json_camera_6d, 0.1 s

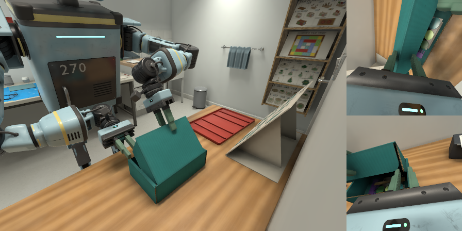R -130 116 501, 67 55 -50, -72 32 -61, 20. L -16 42 543, 38 92 5, -60 20 78, 38. Base. Camera 442, 1 -89 -45
{"right": {"position": [-0.130, 0.116, 0.501], "rotation": [0.178, -0.769, -0.614, -0.719, 0.324, -0.615], "gripper": 0.020}, "left": {"position": [-0.016, 0.042, 0.543], "rotation": [-0.707, 0.325, -0.628, -0.596, 0.204, 0.776], "gripper": 0.038}, "base": [0.000, 0.000, 0.000]}

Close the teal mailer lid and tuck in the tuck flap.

{"right": {"position": [-0.152, 0.096, 0.516], "rotation": [0.176, -0.766, -0.619, -0.718, 0.329, -0.613], "gripper": 0.020}, "left": {"position": [-0.014, 0.046, 0.544], "rotation": [-0.702, 0.327, -0.632, -0.600, 0.205, 0.773], "gripper": 0.035}, "base": [0.000, 0.000, 0.000]}
